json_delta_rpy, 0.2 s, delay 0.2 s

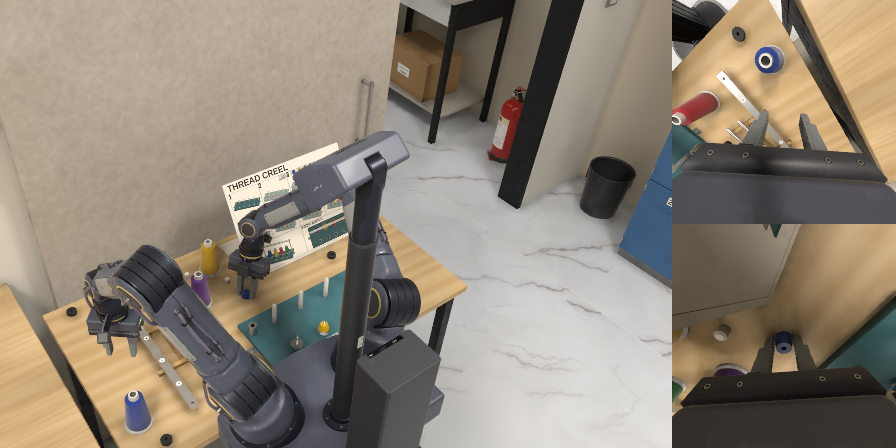R 517 -90 15, -13 21 -97, -87 -50 0, 28. L 388 328 182, 0 0 -100, 65 76 0, 44. Base. Camera -657 625 1436, 57 -51 -64, -62 -78 7

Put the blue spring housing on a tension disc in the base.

{"right": {"position": {"x": -0.9, "y": -0.6, "z": 6.5}, "rotation": {"roll": 0.0, "pitch": 0.3, "yaw": 0.0}, "grip": 0.12}}
